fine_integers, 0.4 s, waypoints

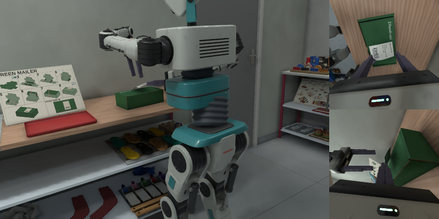R 509 -23 979, 81 58 -7, -6 -4 -100, 0. L 570 20 1032, 0 -18 -98, 100 0 0, 85. Base. Camera -816 770 1253, 80 -54 -28, -57 -82 -6
50926,-2318,97919,-15018,7815,-7216,0,56986,1976,103248,21249,21270,-1855,8494,0,0,0

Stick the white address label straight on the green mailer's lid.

50979,-2602,97384,-15000,7629,-7098,22,57006,1925,103204,21246,21269,-1854,4494,-1,8,4
